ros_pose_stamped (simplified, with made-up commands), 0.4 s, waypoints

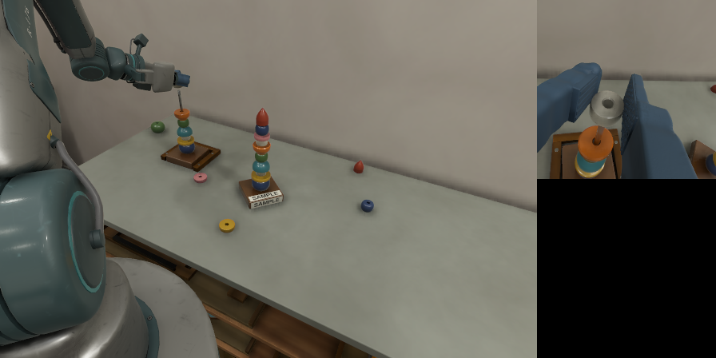R 667 336 1047, 86 -33 -39, -36 -93 0, 25. Base. Camera -17 -240 1352, 73 32 -60, 42 -90 4
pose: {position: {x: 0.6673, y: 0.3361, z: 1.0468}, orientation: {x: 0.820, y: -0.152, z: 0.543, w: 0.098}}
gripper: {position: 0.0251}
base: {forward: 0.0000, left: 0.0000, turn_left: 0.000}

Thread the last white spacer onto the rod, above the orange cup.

pose: {position: {x: 0.6676, y: 0.3360, z: 1.0280}, orientation: {x: 0.821, y: -0.150, z: 0.542, w: 0.099}}
gripper: {position: 0.0000}
base: {forward: 0.0003, left: -0.0009, turn_left: 0.000}
